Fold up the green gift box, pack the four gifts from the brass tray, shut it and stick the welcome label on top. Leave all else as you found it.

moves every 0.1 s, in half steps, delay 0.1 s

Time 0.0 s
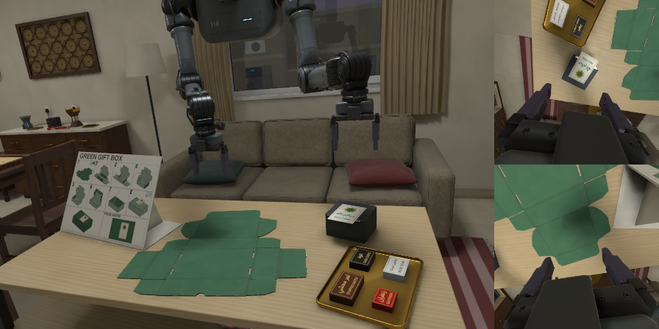C516 R462586525500600500405500532094e442520613 L568566490500600500405500531094e557522579

hold
B500505500
B501516501
B501527501
B501529501
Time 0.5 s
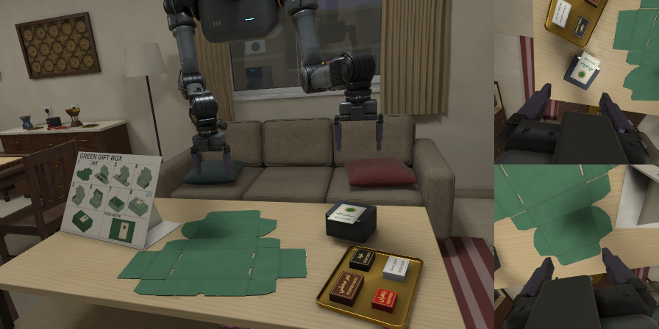C516 R466586524500600500405500531094e445520612 L572566488500600500405500531094e560522578

B500518501
hold
hold
hold
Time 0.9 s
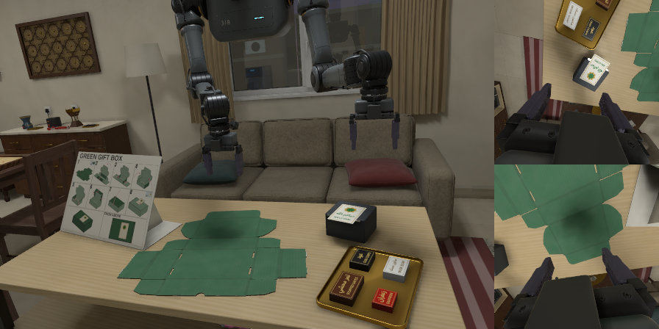C516 R472586522500600500405500531094e452520609 L579566486500600500405500531094e567522575

hold
hold
hold
R459480514498472513460
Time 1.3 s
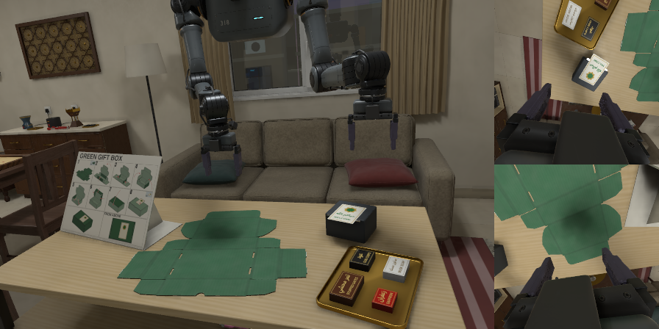C516 R473586522500600500405500531094e452520609 L579566486500600500405500531094e567522575

R418460528492442525460
R399456533492432531460
R402456533493430532500
R405452531495430531468
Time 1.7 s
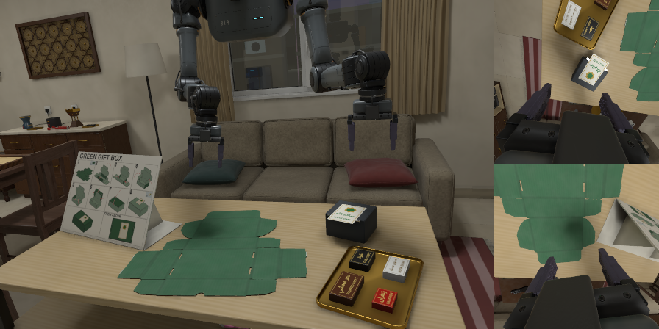C516 R456578527483598491402482491075e439523616 L579566486500600500405500531094e567522575

R405452531498432531500
R408454528499436533500
R413456527502438533500
R414456529503438534500
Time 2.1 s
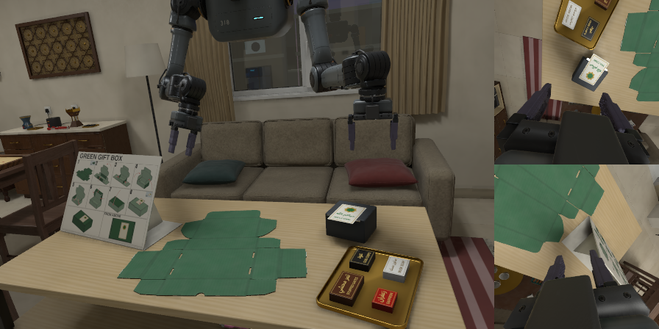C516 R435567533468592476426460445050e419522627 L579566486500600500405500531094e567522575

R417458526503442534500
R448474516503464521500
hold
R503500500
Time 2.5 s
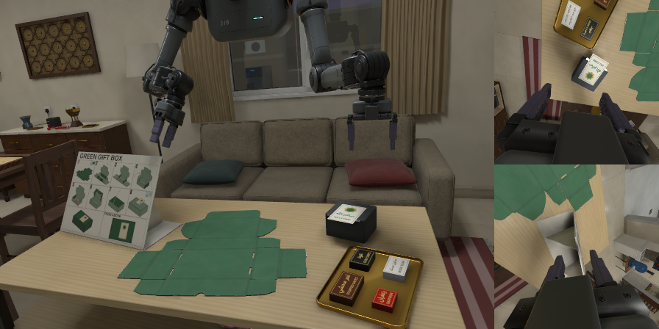C516 R421560538461585465459450424050e403515635 L579566486500600500405500531094e567522575

hold
R496504498
R489524491
R479544484
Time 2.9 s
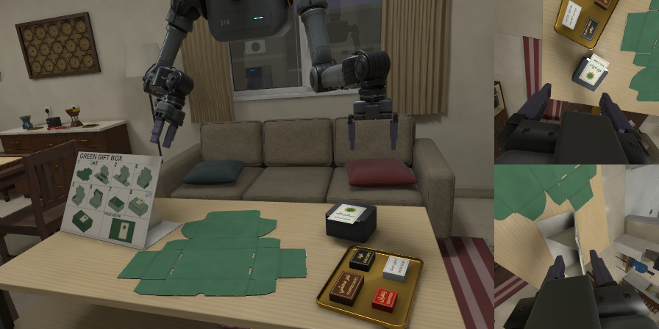C516 R421561538461585465458450424050e403515635 L579566486500600500405500531094e567522575

R473550481
R476550481
R479550481
R480544483500500500500
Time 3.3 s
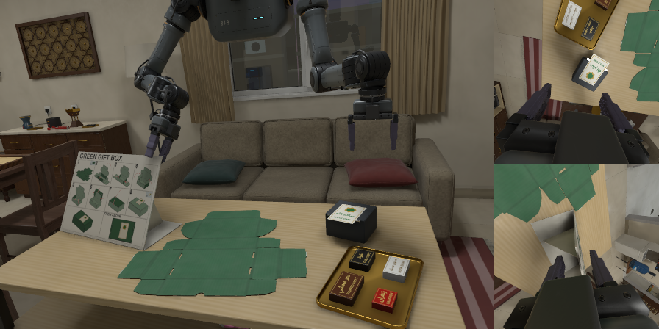C516 R416572533461585465458450424050e396511630 L579566486500600500405500531094e567522575

R485526489
hold
hold
R501500502500500500460
R500500500500500500460
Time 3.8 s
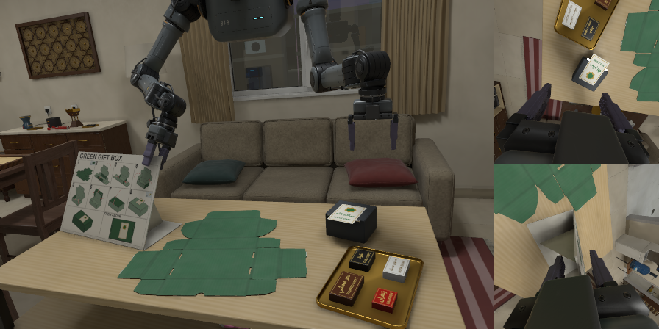C516 R413577532461585465458450424050e394508627 L579566486500600500405500531094e567522575

R500500500500500500460
hold
R500500500500500500465
hold
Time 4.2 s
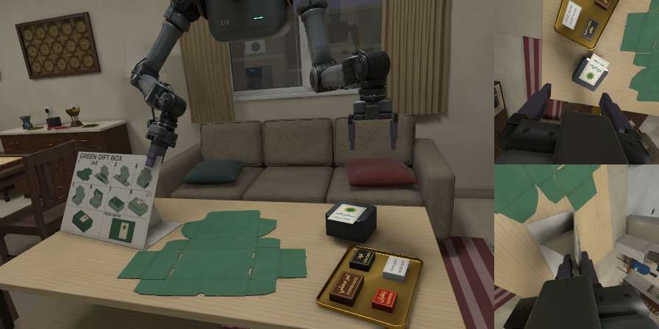C516 R413577531461585465458450424014e394508627 L579566486500600500405500531094e567522575

hold
hold
hold
hold
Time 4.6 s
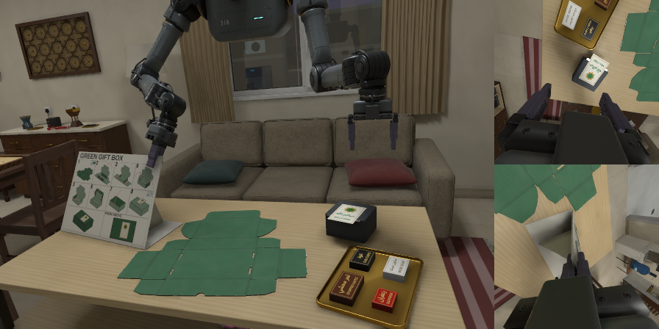C516 R413577531461585465458450424007e394508627 L579566486500600500405500531094e567522575

hold
R491502505
R481502508
R472502511
R471502509
R474502509
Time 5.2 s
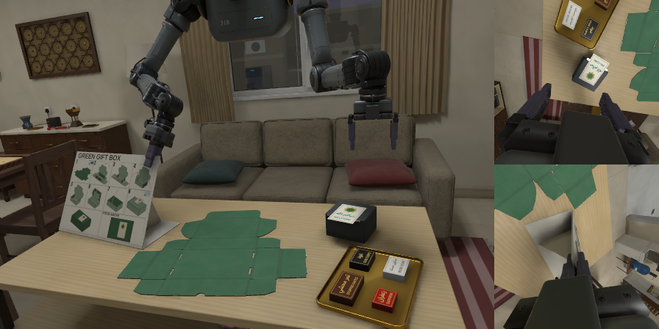C516 R410577533461585465458450424008e392508629 L579566486500600500405500531094e567522575

R475502508
R484500506
hold
hold
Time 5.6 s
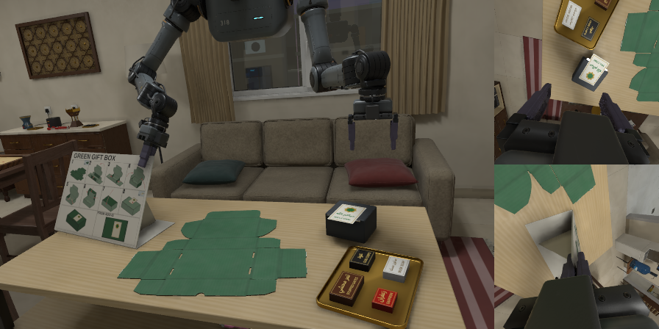C516 R405577534461585465458450424008e390506631 L579566486500600500405500531094e567522575

hold
R500500500500500500533 L468516506496500501460
L438534513490500501460
L425542517490498501460
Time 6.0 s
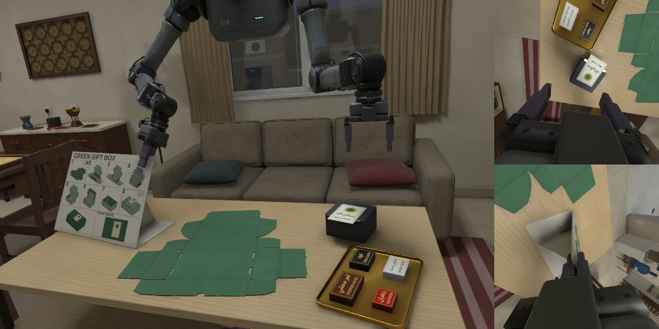C516 R405577534461585465458450424008e390506631 L574568487500600498405500531094e566523577

R506500498 L429538516490498501460
R543496489 L429538513490500501460
R587490481 L428538514490500501460
R608486476 L431536514490498501460
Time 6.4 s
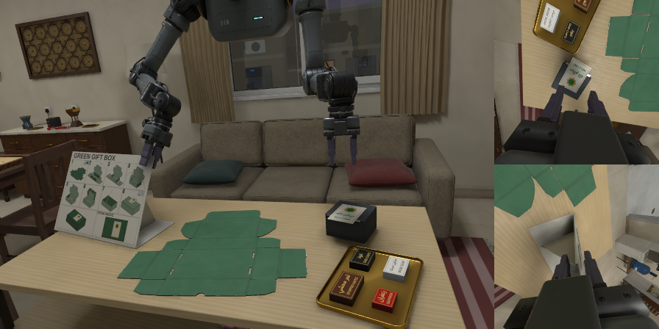C516 R412576533461585465458450424037e392507630 L558577490499600490405503530040e562525585

R603488476500502500460 L431538514488498502467
R584498478500510494500 L428540514488500502500
R563512478500520484500 L429538516490500501500
R533534477498536473500 L428536514490500501500
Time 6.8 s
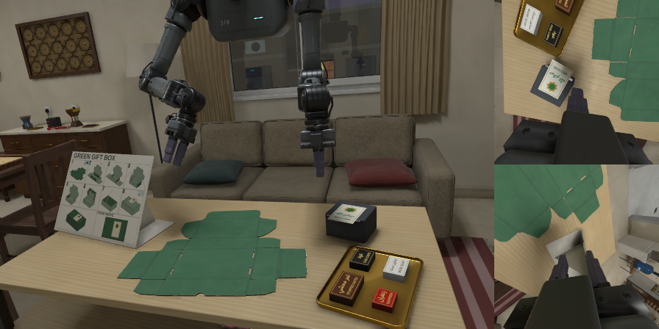C516 R434575527463587468449453428022e407515619 L540587494499598481404505529000e559526593

R509552474496552461500 L428538514490498501500
R491564474492562457500 L428540517490498501500
R482568473488566458500 L429538516490500501500
R475568471483570465500 L429536516488500502500
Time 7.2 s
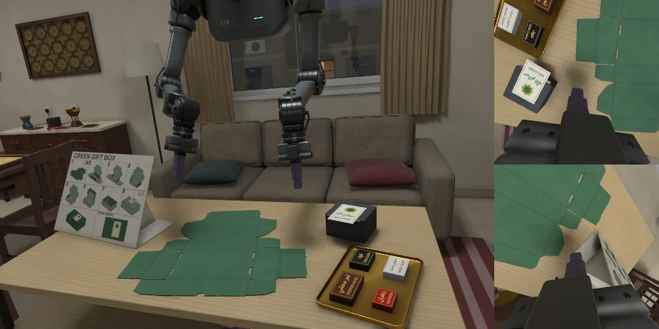C516 R434587522477594476416469456000e418520620 L526595497499597474404507528000e557526594

R473566468478574471500 L428536514488500502500
R471564467474576475500 L428538514490500501500
R473558468475572480500 L434534512490498501500
R483534480485544489500 L460520508
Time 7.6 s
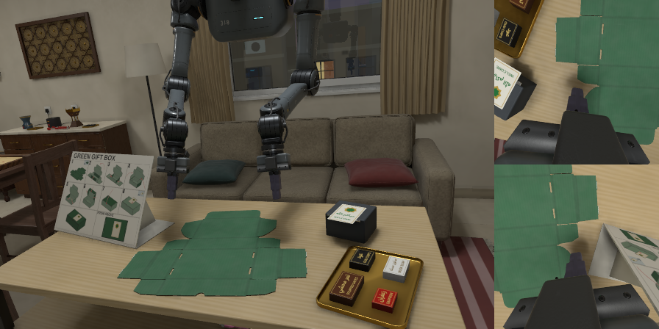C516 R428603514484594471403490520000e430522616 L509604500499594466404508526000e551526594

R494510492493516498500 L487506503497500500500
hold
hold
R497498500
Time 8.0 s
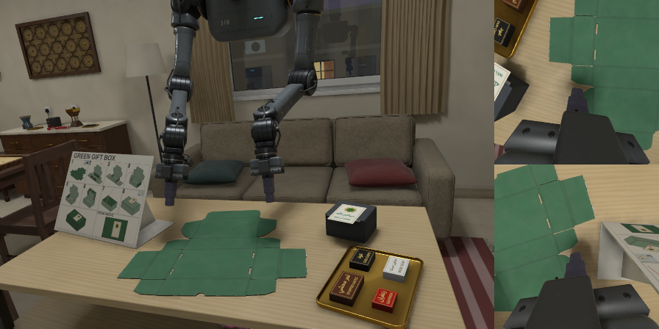C516 R427605514483594469404491527000e431522615 L507605501499593464404509526000e550526594

hold
R500504500e493502498 L500504500
R500516500e493514498 L500516500e496516501
R499530498e497530500 L500530500e497532503
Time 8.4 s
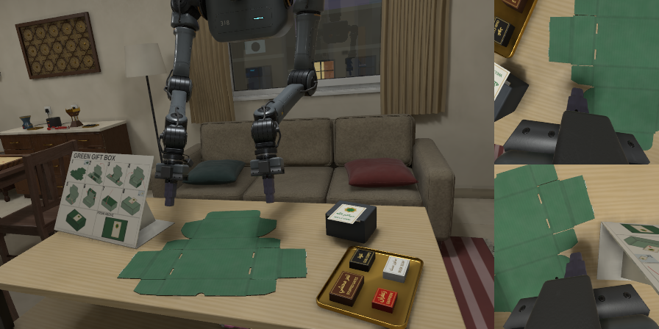C516 R427605514483593469404491527000e430522615 L507605501499593464404509526000e550526594

R500544500e500540497 L501544502e498540501
R503552500e503540495 L501552502e496540498
R500546500e502538496 L499546498e496538498
R500540500e500538500 L499540498e499538498
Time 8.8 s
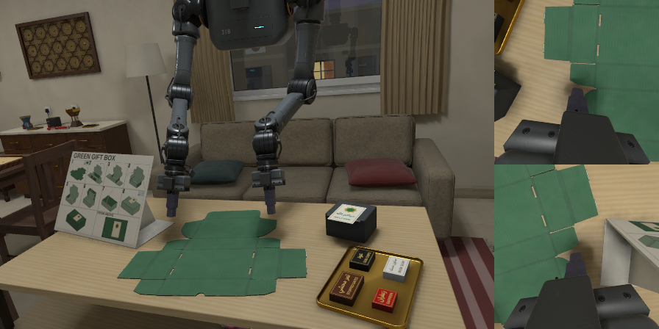C516 R427616514483594469404491527000e430529614 L507616501499593465404509526000e549534594

R500538500e500540500 L500538500e500540500
R500538500e500540500 L501538502e501540502
R500536500e498540501 L501536502e501540502
R500528500e498540504 L500528500e504540502
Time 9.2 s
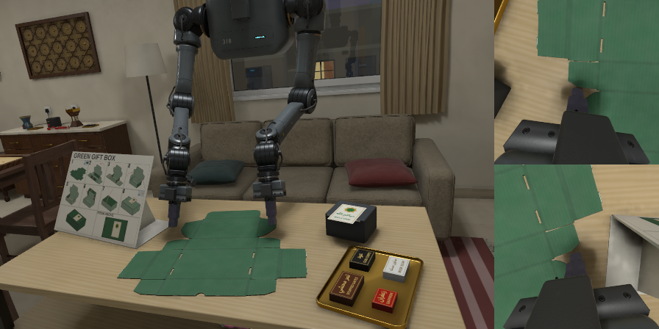C516 R427624513483594469404491527000e430538614 L507624501499593464404509526000e549542594

R500516500e497530505 L500514500e504528502
R500504500 L500504500
hold
hold
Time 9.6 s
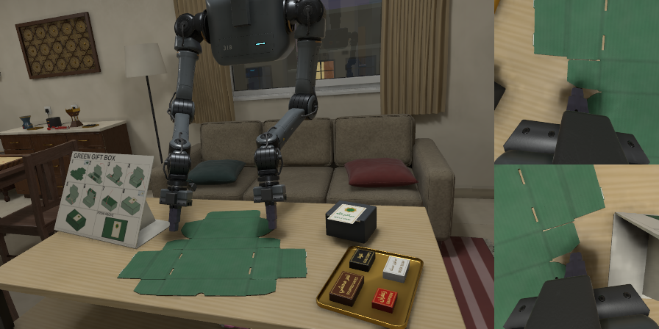C516 R427627513483593469404491527000e429544615 L507627501499593464404509526000e549549594

hold
R500514500 L500514500
R500528500 L499528498
R502532499502498499500 L499532498
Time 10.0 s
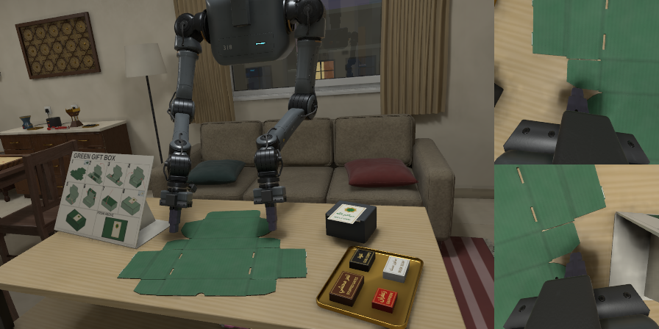C516 R427629513483594469404491527000e430544615 L507629501499593464404509526000e549548594

R500528497 L500528500
R499516498 L500516500
R500510500
hold
hold
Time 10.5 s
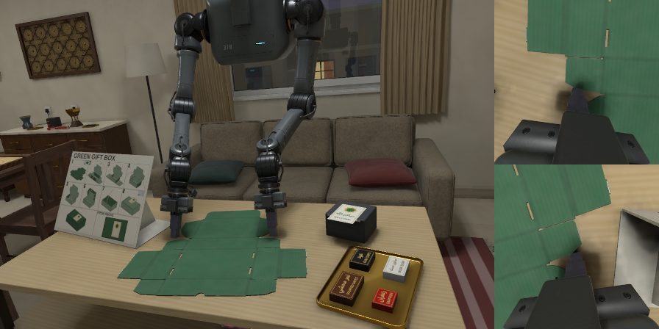C516 R427633513484594470404492526000e431543612 L507633501499594465404509526000e548548593

R513506497 L489508499
R527502501 L481504503
R542502522499500498500 L485502516501502502500
R539500548 L500502531501502502500
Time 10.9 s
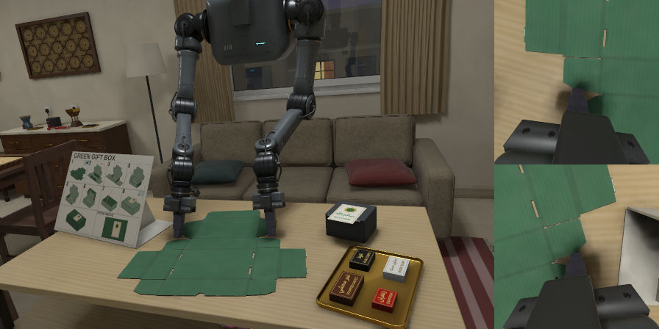C516 R431633513484594470404491526000e432543612 L505633501499594465404509527000e547548592

R537500568500502500500 L523502546500502500500
R546502569500502500500 L538502554
R551502567500502500500 L544502555500502500500
R551500567500504500500 L544502552
